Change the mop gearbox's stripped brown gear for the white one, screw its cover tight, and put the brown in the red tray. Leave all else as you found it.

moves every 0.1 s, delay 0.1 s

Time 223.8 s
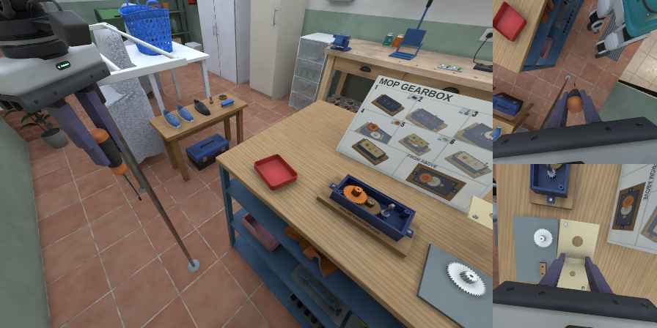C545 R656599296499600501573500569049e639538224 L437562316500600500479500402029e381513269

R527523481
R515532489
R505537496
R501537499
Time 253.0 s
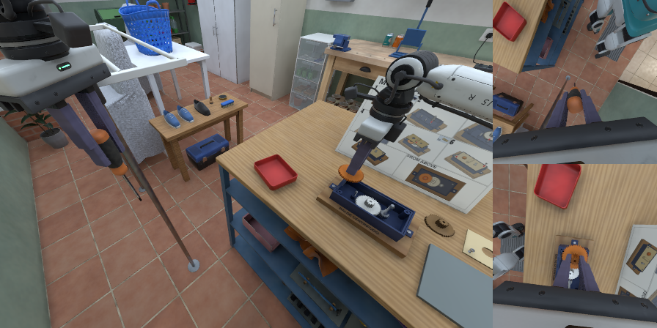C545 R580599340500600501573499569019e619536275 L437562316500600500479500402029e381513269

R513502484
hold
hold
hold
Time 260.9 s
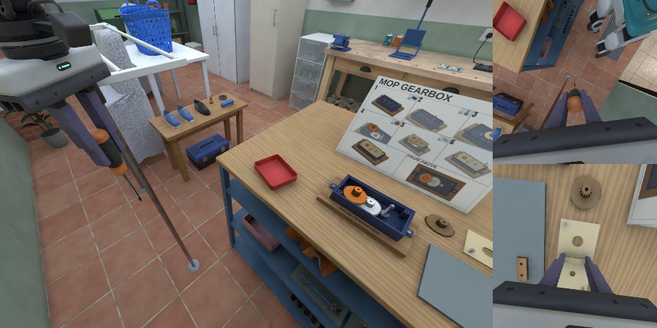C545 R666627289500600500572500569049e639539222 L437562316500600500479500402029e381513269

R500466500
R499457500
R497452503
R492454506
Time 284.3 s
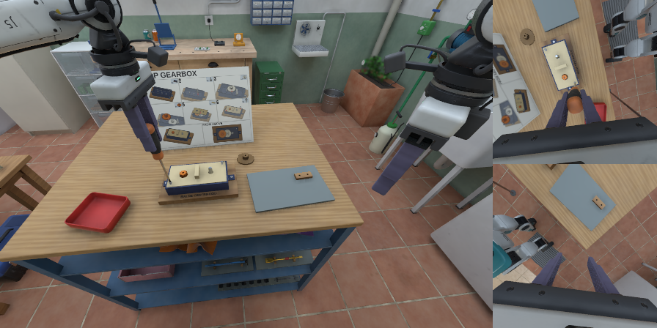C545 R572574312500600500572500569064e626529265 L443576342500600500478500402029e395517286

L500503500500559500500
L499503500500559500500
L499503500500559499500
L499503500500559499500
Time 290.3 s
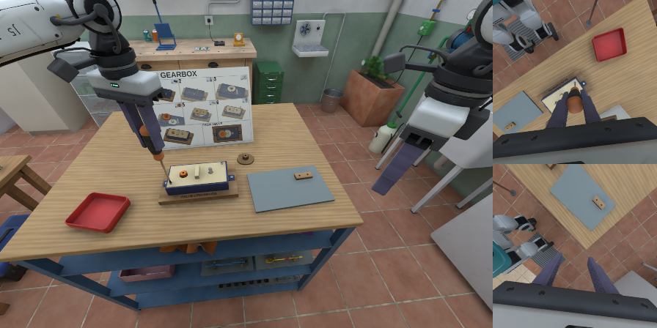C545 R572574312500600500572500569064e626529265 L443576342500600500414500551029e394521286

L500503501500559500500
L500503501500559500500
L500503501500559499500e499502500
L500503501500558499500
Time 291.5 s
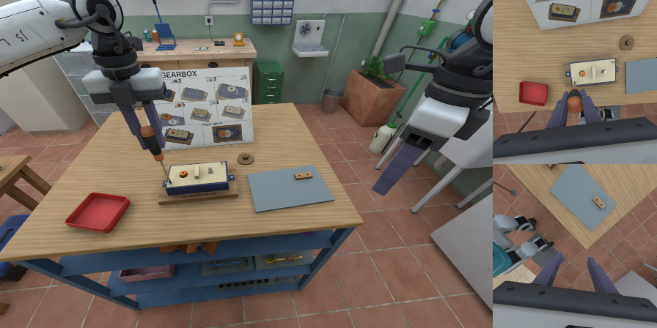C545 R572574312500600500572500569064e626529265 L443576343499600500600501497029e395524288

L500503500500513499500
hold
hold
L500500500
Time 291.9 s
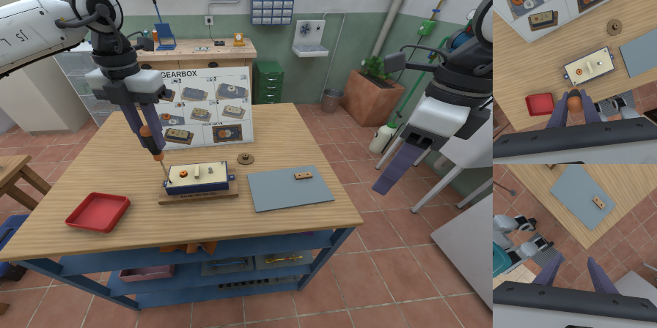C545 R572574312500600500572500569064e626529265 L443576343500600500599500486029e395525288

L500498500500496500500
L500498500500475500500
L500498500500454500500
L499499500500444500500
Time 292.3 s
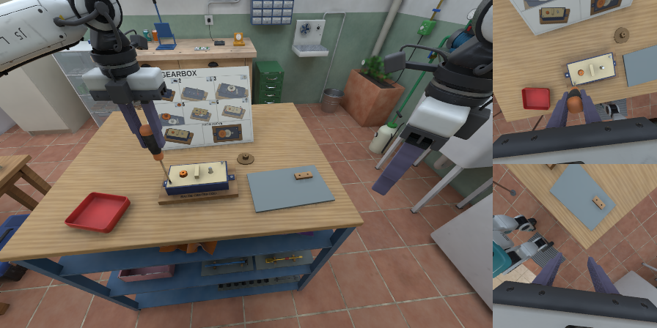C545 R572574312500600500572500569064e626529265 L443576343500600500597500523029e395524287

L499500500500442499500e499496499
L499500500500442499500
L500500499500442500500
L500500499500442500500
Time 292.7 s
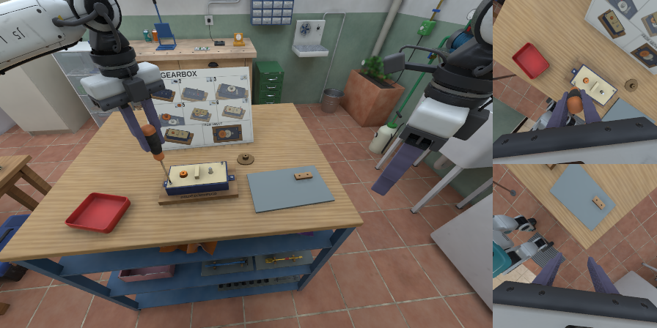C545 R572574312500600500572500569064e626529265 L443576343500600500543500590029e395523287

L500500500500443500500e499496498
L499500499500443500500
L500499499500442500500
L501499500500442500500
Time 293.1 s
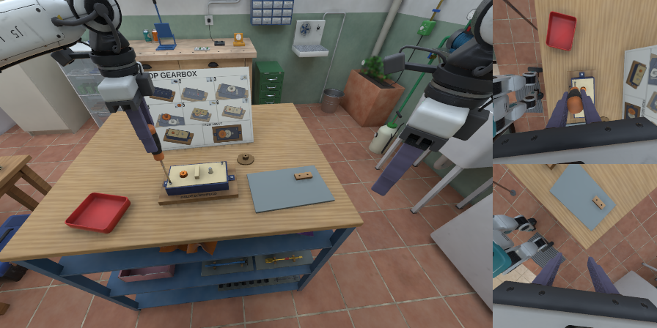C545 R572574312500600500572500569064e626529265 L443576342500600500458500591029e394522286

L501500500500442500500e500494498
L500500499500442500500
L500500499500442500500
L501500500500442500500
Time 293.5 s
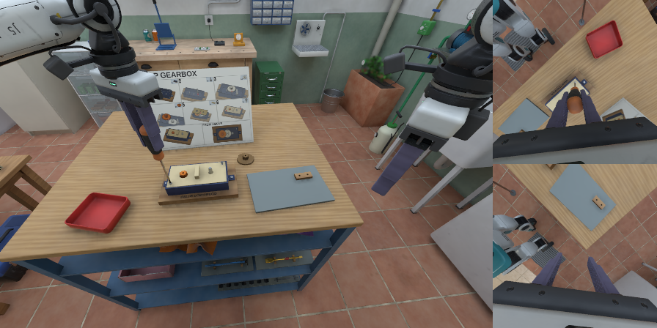C545 R572574312500600500572500569064e626529265 L443576342500600500403500524029e394520286

L501500500500442500500
L501499500500442500500
L501499500500443500500e501493498
L501500500500443500500
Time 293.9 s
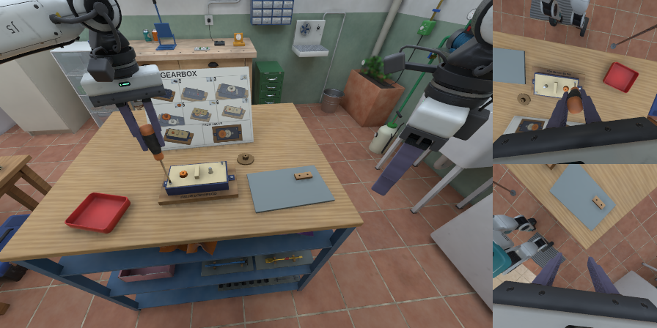C545 R572574312500600500572500569064e626529265 L443576342500600500420500440029e395518285

L500500500500442500500
L500500501500442500500
L500500501500446500500
L500502500500467500500
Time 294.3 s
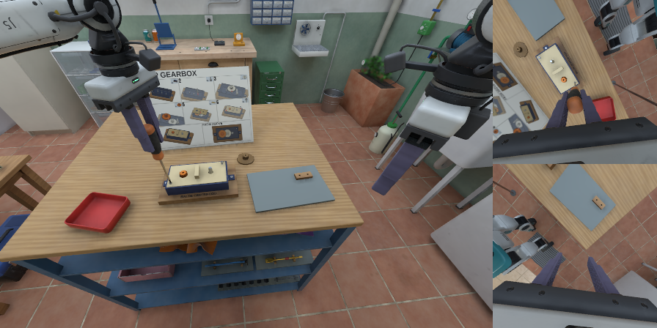C545 R572574312500600500572500569064e626529265 L443576342500600500494500400029e395516285

L500504500500493500500
L500504500500523500500
L500503500500547500500e500502501
L500503500500556500500
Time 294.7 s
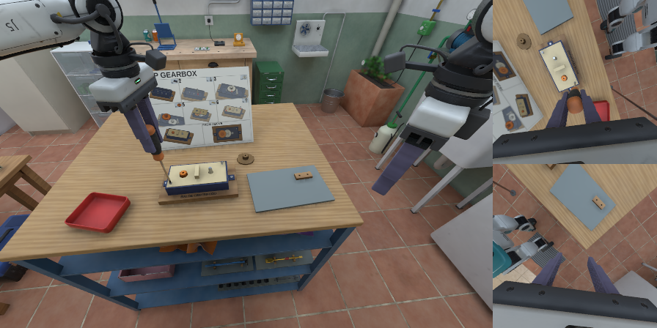C545 R572574312500600500572500569064e626529265 L443576342500600500478500402029e395517285

L500503500500558500500
L499503500500559500500
L499503500500559500500
L499503500500559500500
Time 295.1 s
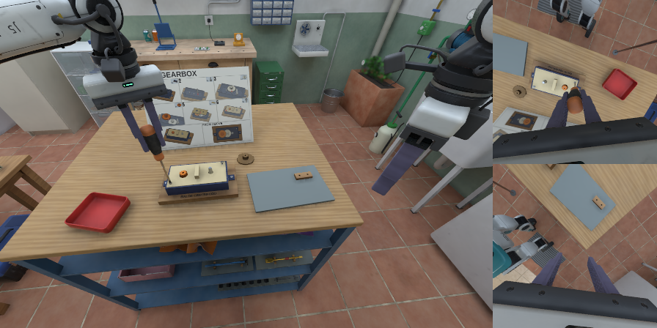C545 R572574312500600500572500569064e626529265 L443576342500600500406500465029e395519286

L499503500500559499500e498503500
L499503500500559499500
L499503500500559500500
L500503501500559500500
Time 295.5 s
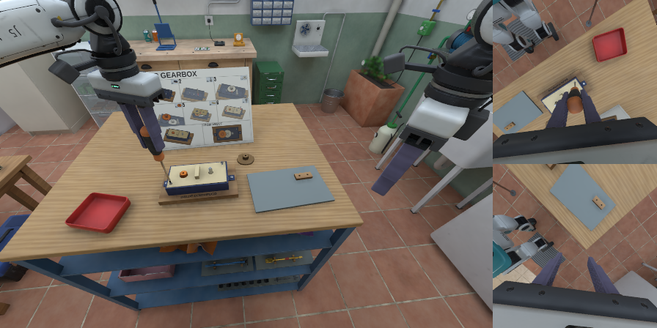C545 R572574312500600500572500569064e626529265 L443577342500600500414499551029e394521286

L499503501499559500500
L500503501500559500500
L500503501500559499500e499503500
L500503501500559499500
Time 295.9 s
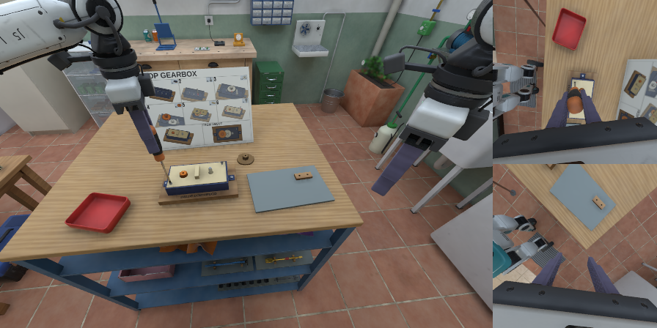C545 R572574312500600500572500569064e626529265 L443577343500600500485500599029e394523287

L500503501500559500500
L500503501500559500500
L500503501500558500500
L501503501500558500500e500501500
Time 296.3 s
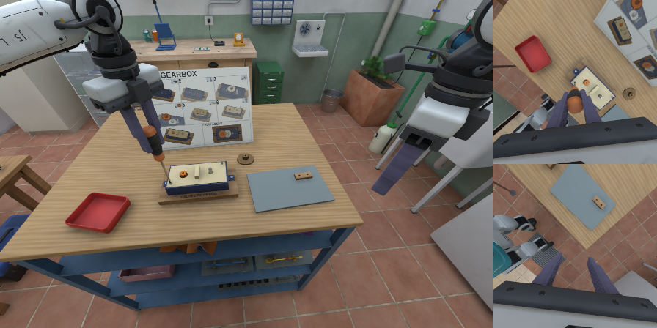C545 R572574312500600500572500569064e626529265 L443577343500600500567500574029e394524287

L501503501500559500500
L501503500500559500500
L500503500500555499500
L500503500499534499500
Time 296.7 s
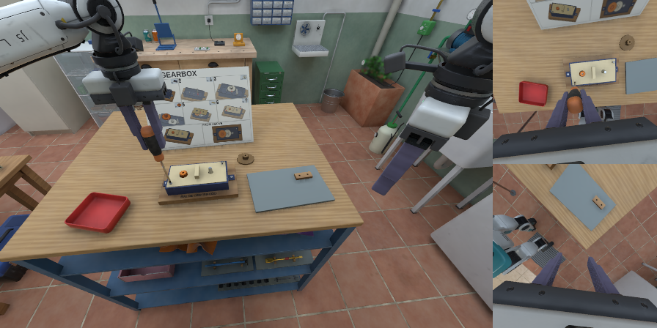C545 R572574312500600500572500569064e626529265 L443577343500600500600500497029e395525287

L500503500499512500500
L501502500500503500500
hold
hold
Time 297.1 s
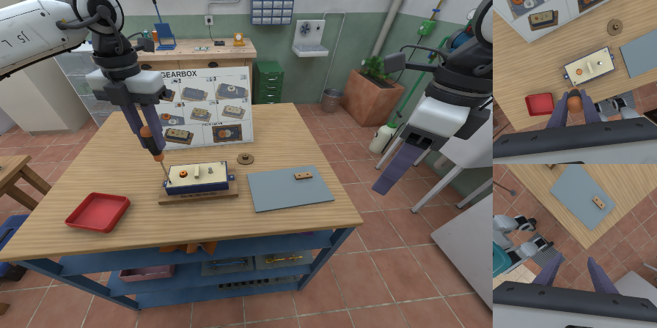C545 R572574312500600500572500569064e626529265 L443577343500600500599500487029e395525288

L500500500
L500498500500496500500
L500498500500476499500
L499498500500454499500
L499499500500444500500e500495499
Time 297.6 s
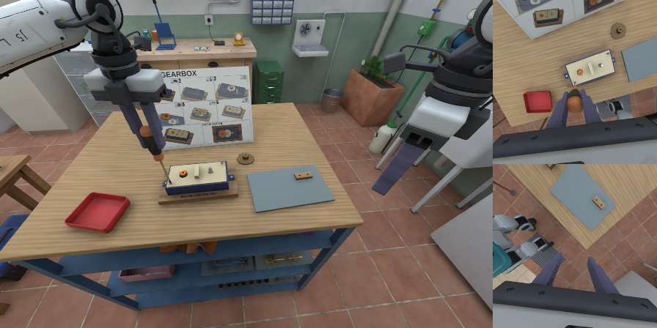C545 R572574312500600500572500569064e626529265 L443576343500600500599500513029e395525287

L499500500500442500500
L500500500500442500500
L500500499500442499500
L500500499500442499500
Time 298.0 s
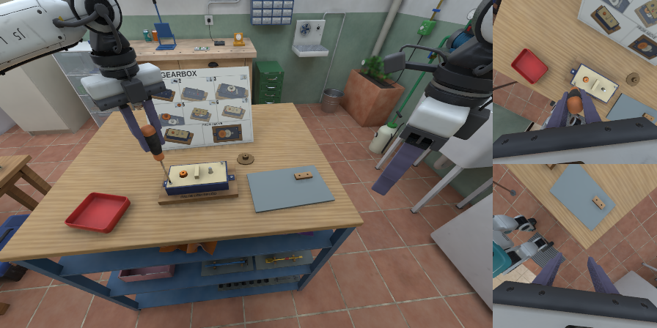C545 R572574312500600500572500569064e626529265 L443576343500600500553500585029e394523287

L500500499500442500500e500495499
L500500500500443500500
L500500500500443500500
L500500499500442499500
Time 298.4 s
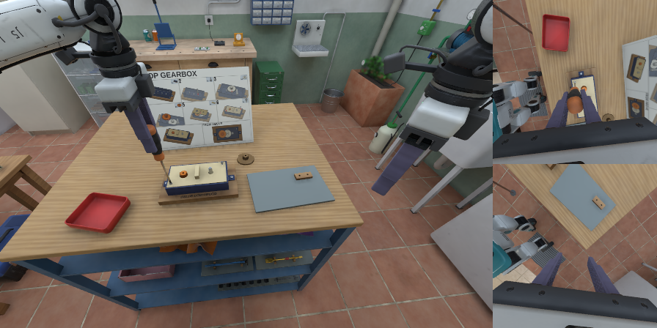C545 R572574312500600500572500569064e626529265 L443577342500600500468500595029e394522286

L500499499500442500500e500494498
L501499500500442500500
L501500500500442500500
L501500500500442500500
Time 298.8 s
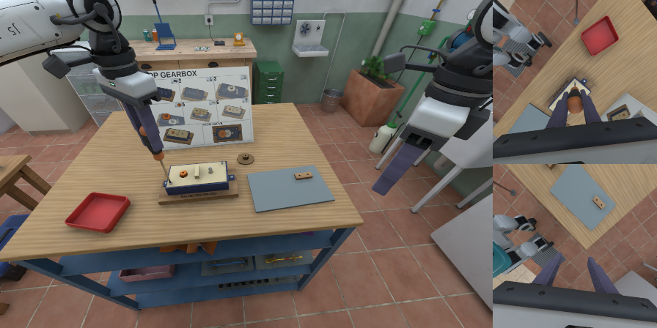C545 R572574312500600500572500569064e626529265 L443576342500600500406500535029e394520286

L500500500500442500500
L501500500500442500500e500494498
L501500500500442500500
L501499500500443500500
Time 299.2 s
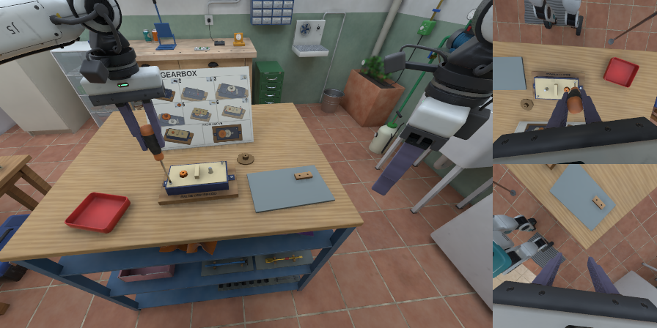C545 R572574312500600500572500569064e626529265 L443576342500600500414500449029e395518285

L500499500500443500500
L500500500500442500500e502492499
L500501501500446500500
L501502501500467500500
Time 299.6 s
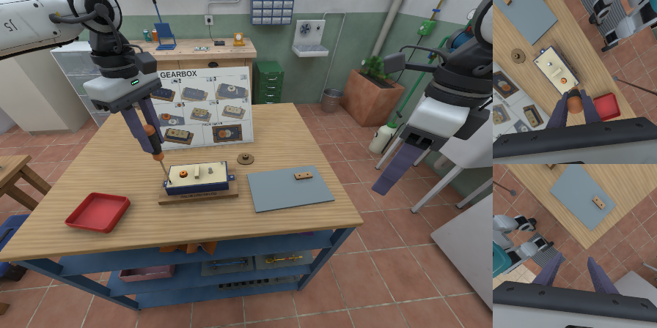C545 R572574312500600500572500569064e626529265 L443576342500600500484500401029e395516285

L500504500499492500500
L500504500500521500500
L500504499500543500500
L500503499500552500500
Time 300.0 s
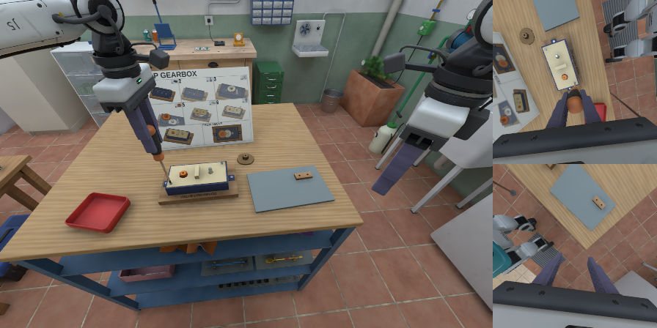C545 R572574312500600500572500569064e626529265 L443577342500600500480500402029e395517285

L499503500500554499500
L499503500500555499500
L499503500500555500500
L499503500500555500500e499503500
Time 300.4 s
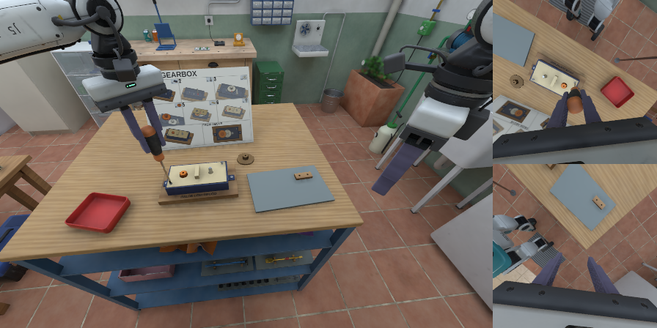C545 R572574312500600500572500569064e626529265 L443577342500600500415500447029e395519286

L499503500500554500500
L499503500500554500500
L499503501500555500500
L499503501500555499500
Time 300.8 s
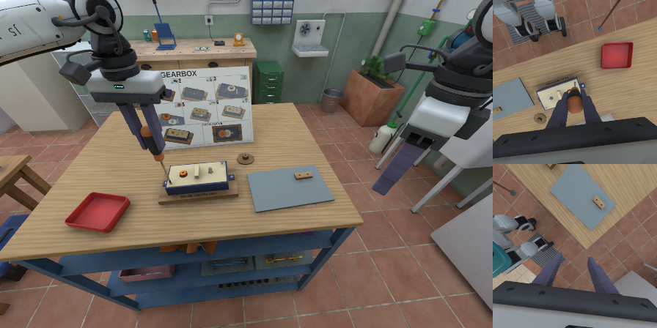C545 R572574312500600500572500569064e626529265 L443577342499600500403499526029e394520286

L499503501500554499500
L500503501500554500500e499502500
L500503501500555500500
L500503501500555500500
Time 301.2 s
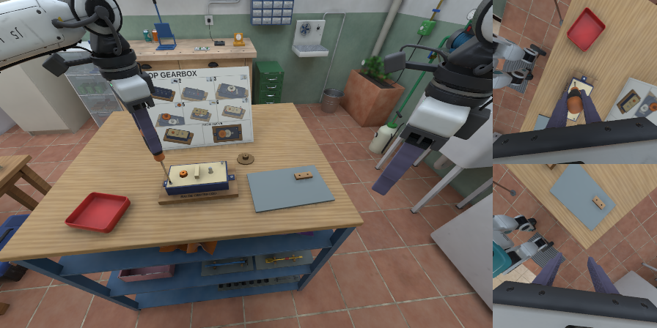C545 R572574312500600500572500569064e626529265 L443577342499600500453500588029e394522287

L500503501500554499500
L500503501500554499500
L500503501500551499500
L500503501500532500500
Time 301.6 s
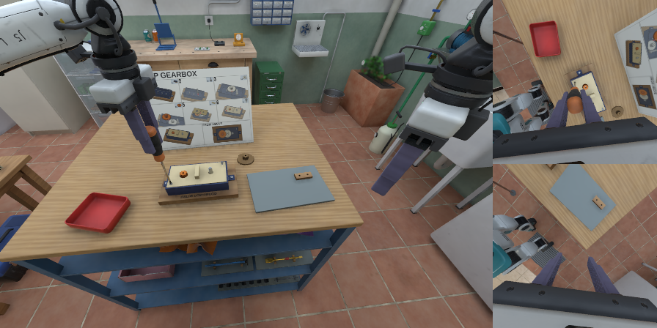C545 R572574312500600500572500569064e626529265 L443577343500600500531500595029e394524287

hold
hold
hold
L500503500500498499500
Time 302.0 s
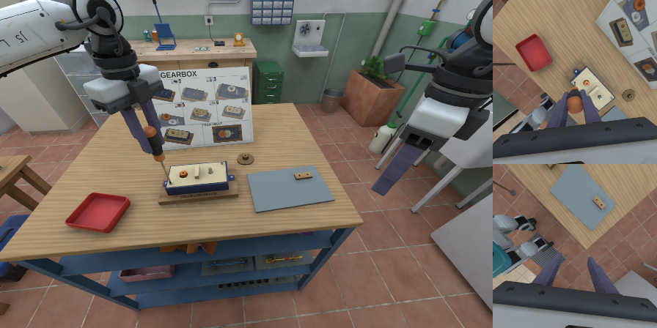C545 R572574312500600500572500569064e626529265 L443577343500600500547500588029e394524287

L500502500500493499500e499498499
L500496500
L501488500500498500500
L502476501
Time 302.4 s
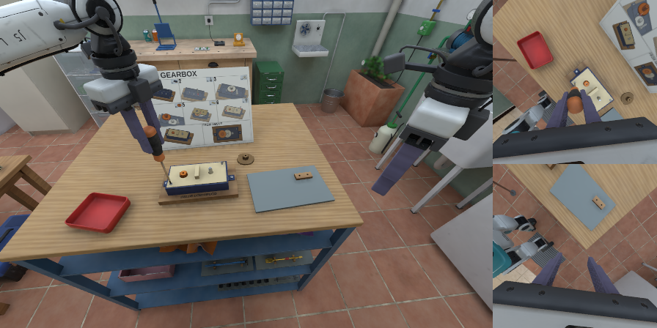C545 R572574312500600500572500569064e626529265 L443576343500600500541500591029e395522287

L504470502500497500500
L511476506500481500500
L517487510500463500500
L523495513500454500500
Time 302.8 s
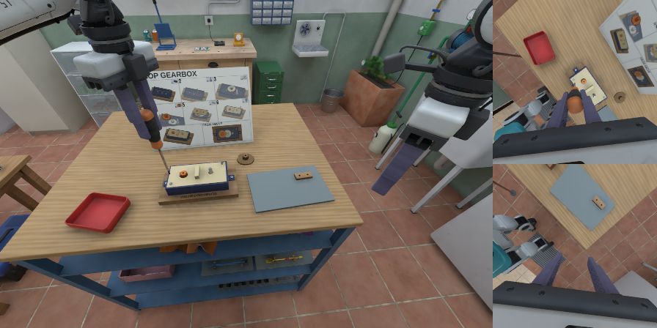C545 R572574312500600500572500569064e626529265 L446566345500600500521500598029e401518290

L526499515500450500500e526491512
L527500515500449500500
L527500516501449500500
L526500516501449500500
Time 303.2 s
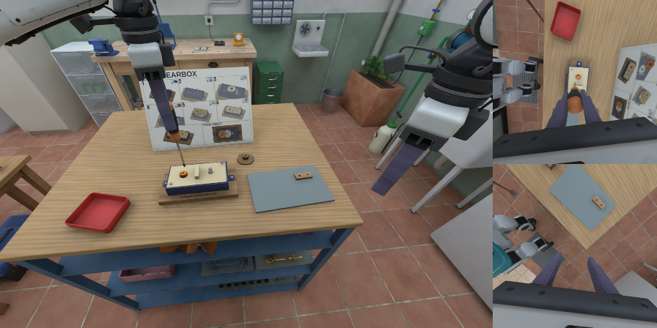C545 R572574312500600500572500569064e626529265 L458565351500600499448501585029e413515295

L527500515501449500500
L527500515501449500500
L527500515501449500500
L527499515500449500500
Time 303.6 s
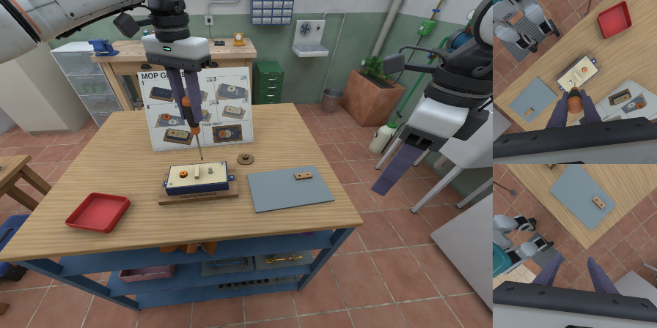C545 R572574312500600500572500569064e626529265 L469565358500600500403500523029e428514299

L526500515500451500500
L520506512501461501500
L513510508501473501500
L506507504501486500500
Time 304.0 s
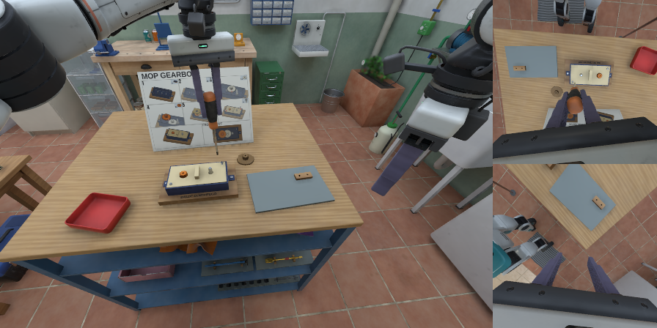C545 R572574312500600500572500569064e626529265 L479567363500600500409500459029e443515301

hold
L500500500
hold
L500501500
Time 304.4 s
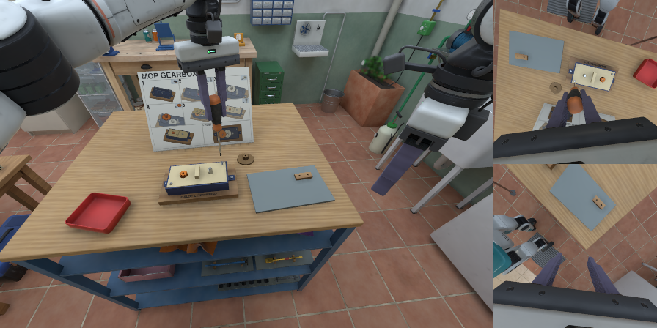C545 R572574312500600500572500569064e626529265 L480568364500600500412500452029e443515301

L501508500
L501515500
L500514500
L500510499
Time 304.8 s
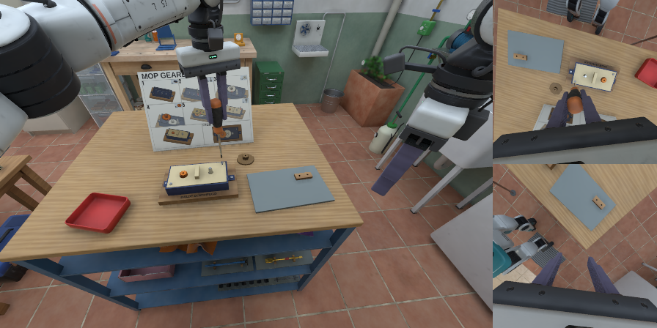C545 R572574312500600500572500569064e626529265 L481572364500600500412500452029e441517301

L500506500
L500504500
L500504500
L500504500
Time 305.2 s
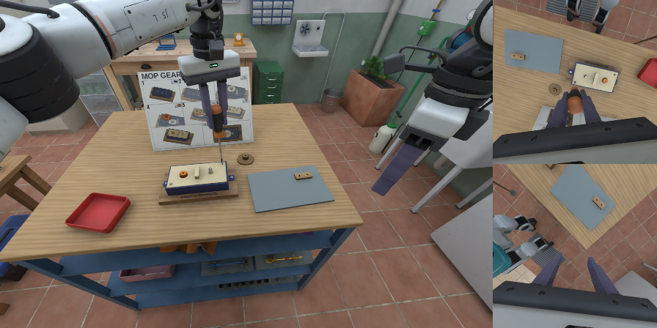C545 R572574312500600500572500569064e626529265 L481575364500600500412500452029e440518302

hold
hold
L500503500500522500500
L500504500500544500500
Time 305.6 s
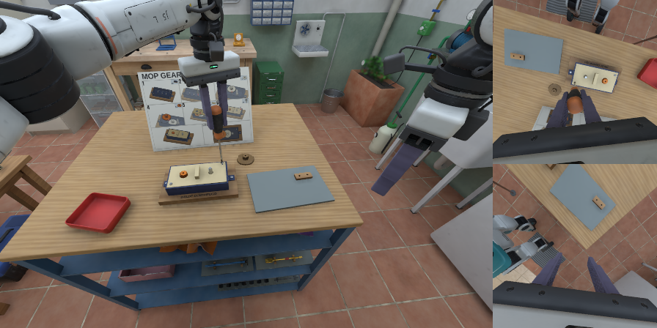C545 R572574312500600500572500569064e626529265 L481575364500600500407500464029e440519302

L500504501500552500500
L500504501499553500500
L500504501499553499500
L500503500500553499500
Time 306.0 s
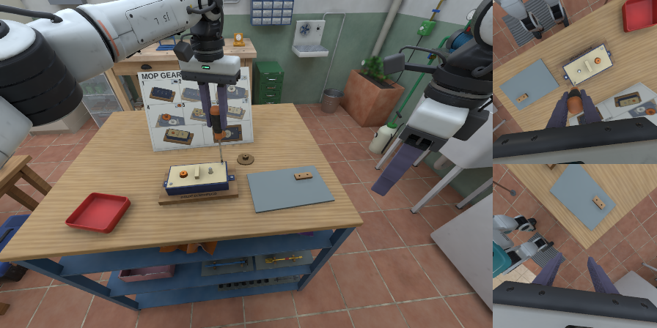C545 R572574312500600500572500569064e626529265 L480575364500600500409500542029e440520302

L500503500500554499500
L500503501500554500500
L501503501500553500500
L501503501500553500500
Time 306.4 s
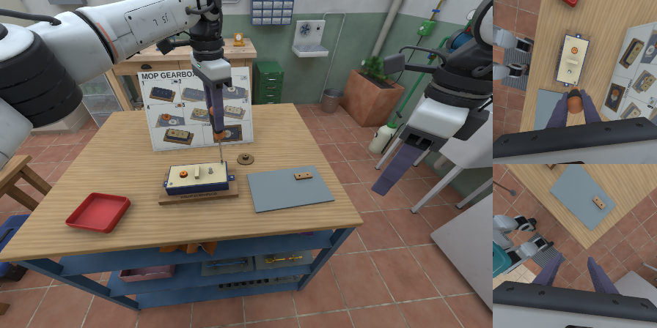C545 R572574312500600500572500569064e626529265 L480575364499600501468499595029e440520302

L500503501499553499500
L500503501499553499500
L501503501500553500500
L501503500500553500500
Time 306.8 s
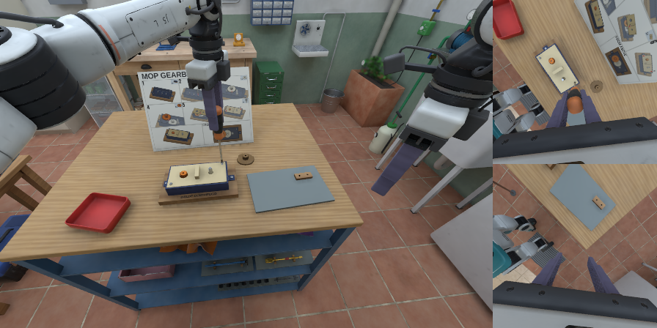C545 R572574312500600500572500569064e626529265 L480576365500600500546500589029e440521302

L501503500500553500500
L501503500499553500500
L501503501499553500500
L501503500499550500500
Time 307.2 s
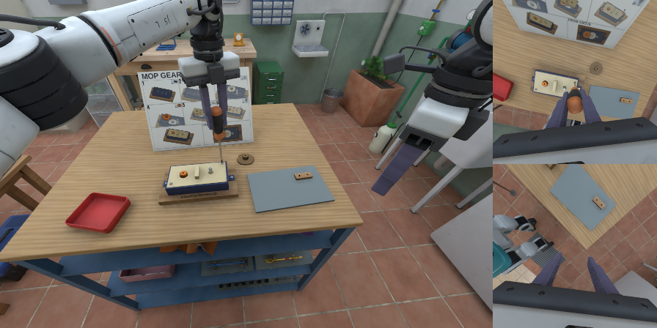C545 R572574312500600500572500569064e626529265 L480576365500600500593500538029e440521302

L501503500500531500500
L500503500500511500500
L500502500
hold
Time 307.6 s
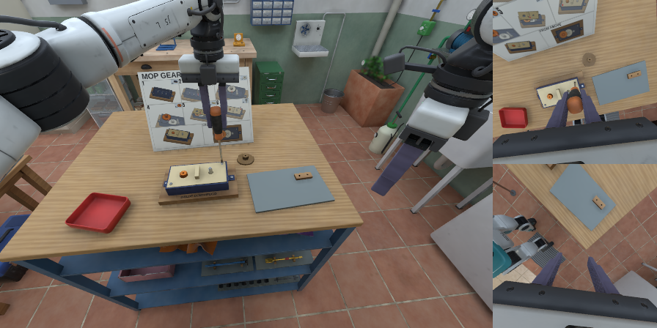C545 R572574312500600500572500569064e626529265 L481576365500600501600500501029e441522302

hold
L500500500
L500498501499496499500
L500498501500475499500
L500498499500453500500
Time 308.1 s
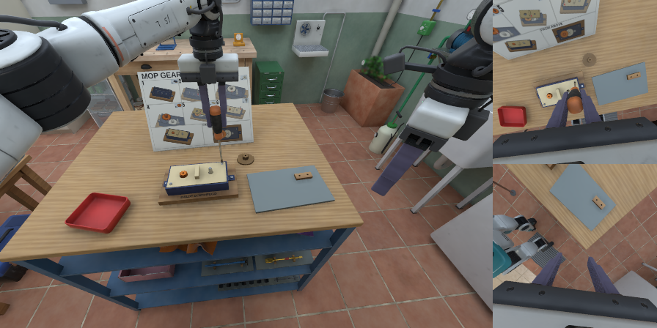C545 R572574312500600500572500569064e626529265 L480575365500600500598500517029e441522302

L500499499500444500500
L499500500500443500500
L499500500500443500500
L500499499500442499500e497495499
